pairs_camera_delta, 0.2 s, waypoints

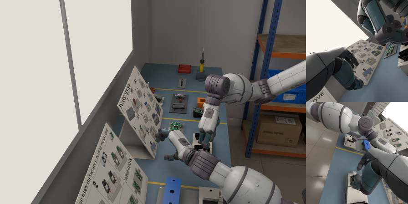R 236 177 1264, 5 85 53, -53 47 -71, 6, tips 24 39 133, 27 77 136, 9 54 92. L 48 190 1234, -51 37 78, 29 92 -24, 57, tips 21 -19 153, 30 -97 155, 5 -97 154. Base. Camera 1660, 0 -87 -49

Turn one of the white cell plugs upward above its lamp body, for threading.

R: position x=+2 y=-2 z=-3 rotation rx=+5.9 ry=-6.1 rz=+8.8 grip=-1 thumb thumb_x=+0 thumb_y=+0 thumb_z=+0 middle middle_x=+0 middle_y=+0 middle_z=+0 | L: position x=+0 y=+0 z=+0 rotation rx=-0.1 ry=+0.0 rz=+0.0 thumb thumb_x=+0 thumb_y=+0 thumb_z=+0 index index_x=+0 index_y=+0 index_z=+0 middle middle_x=+0 middle_y=+0 middle_z=+1 | base forward=+0 left=+0 turn_left=+0.0
